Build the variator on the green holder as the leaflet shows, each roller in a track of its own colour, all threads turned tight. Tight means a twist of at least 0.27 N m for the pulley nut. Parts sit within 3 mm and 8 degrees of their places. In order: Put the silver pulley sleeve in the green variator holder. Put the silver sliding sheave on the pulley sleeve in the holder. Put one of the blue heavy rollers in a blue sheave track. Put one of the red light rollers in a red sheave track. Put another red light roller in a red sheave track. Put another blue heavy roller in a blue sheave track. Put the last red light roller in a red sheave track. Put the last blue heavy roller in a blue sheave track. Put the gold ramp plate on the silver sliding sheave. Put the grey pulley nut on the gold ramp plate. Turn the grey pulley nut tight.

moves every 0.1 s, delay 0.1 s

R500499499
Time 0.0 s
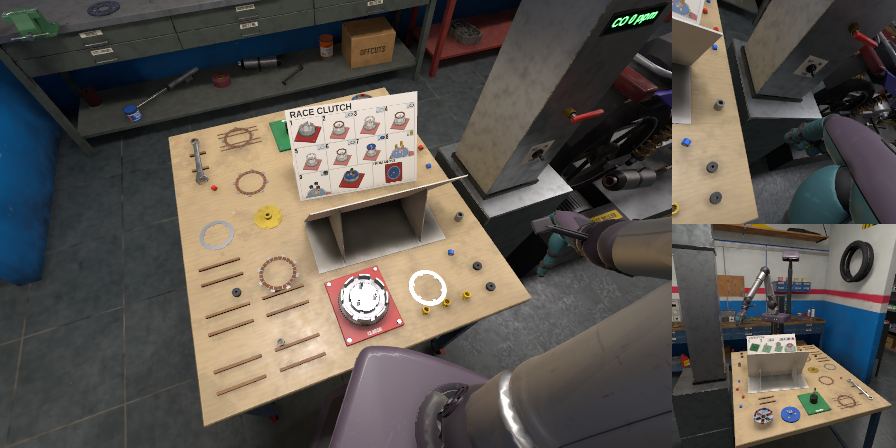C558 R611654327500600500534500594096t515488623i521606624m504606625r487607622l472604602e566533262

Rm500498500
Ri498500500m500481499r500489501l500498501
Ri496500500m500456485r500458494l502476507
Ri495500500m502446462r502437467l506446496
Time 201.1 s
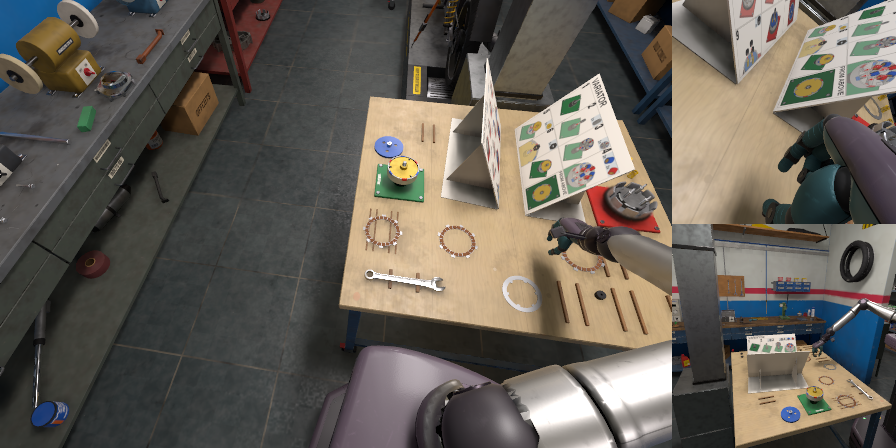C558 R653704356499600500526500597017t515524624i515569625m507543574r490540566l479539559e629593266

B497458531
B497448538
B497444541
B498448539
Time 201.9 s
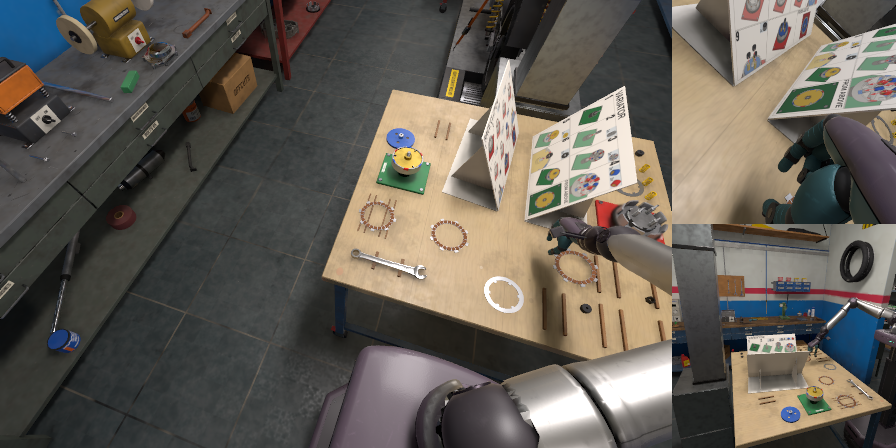C558 R652704356499600500526500597017t515524624i515569625m507543574r490540566l479539559e627593267

R497499500 B506480501
B509463503
B512450504
B513444506
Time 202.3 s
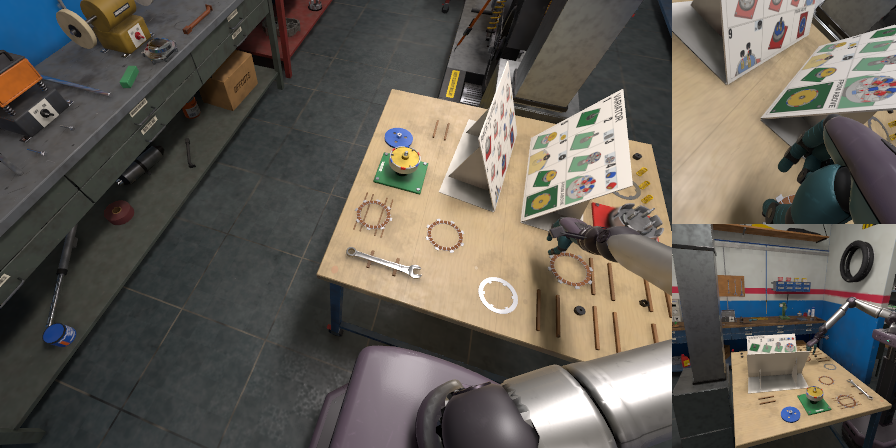C558 R654703356500600500526500597017t515524624i515569625m507543574r490540566l479539559e631593265

B513447505
B511456504
B507470503
R496498500 B503486502
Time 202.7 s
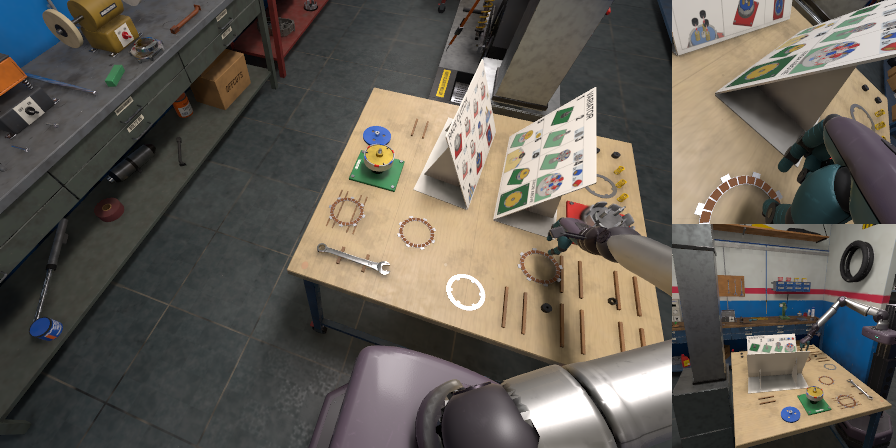C558 R652705356499600500526500597017t515524624i515569625m507543574r490540566l479539559e627593266

hold
hold
hold
hold
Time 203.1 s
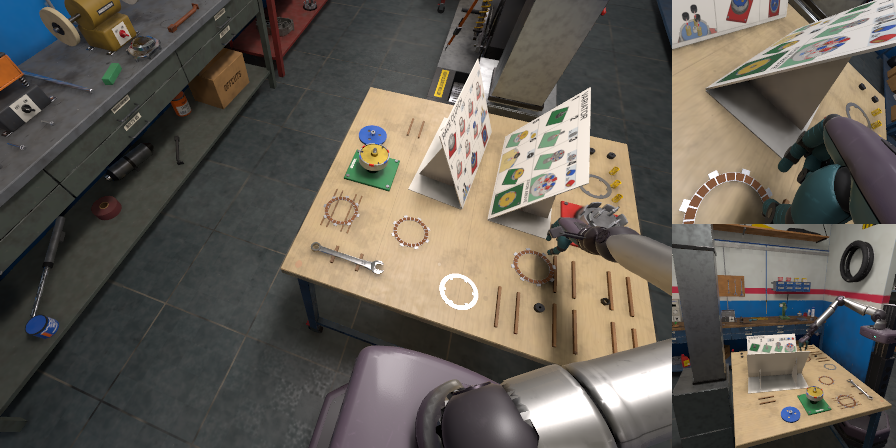C558 R653704356499600500525500597017t515524624i515569625m507543574r490540566l479539559e629593266

hold
hold
hold
R504498495
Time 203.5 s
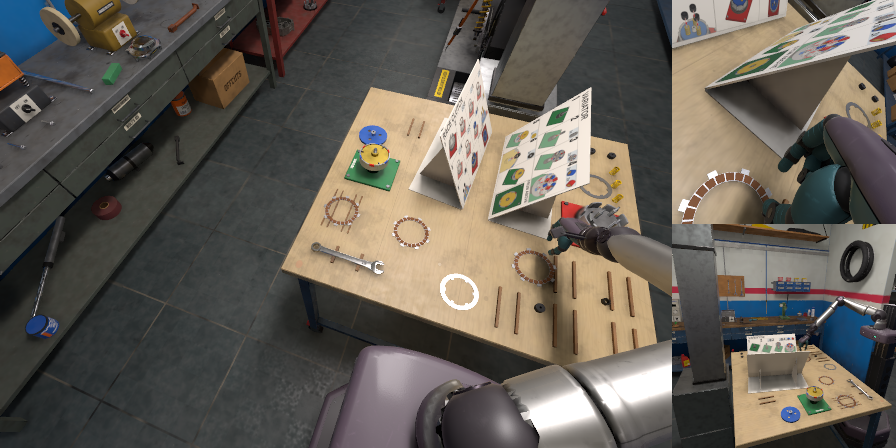C558 R653704356499600500526500597017t515524624i515569625m507543574r490540566l479539559e629593266

R511498490500499500500
R524498479
R536499469500498500500
R550501459500498499500
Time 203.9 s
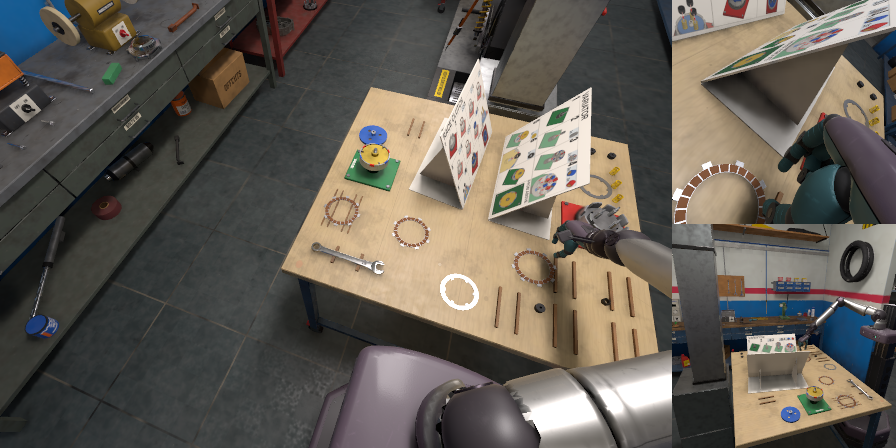C558 R657704352499600500525501597017t515524624i515569625m507543574r490540566l479539559e630595262

R558505452500497499500
R563510448501497500500
R563515447501497500500
R559518450500497500500
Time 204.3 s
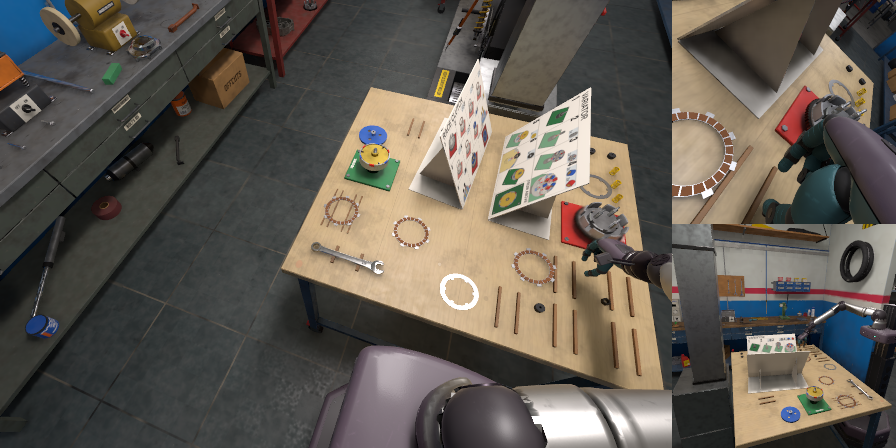C558 R675706339500600500522500598017t515524624i515569625m507543574r490540566l479539559e634606247

R552519456500497500500
R539516466
R527513476
R515507486500499499500
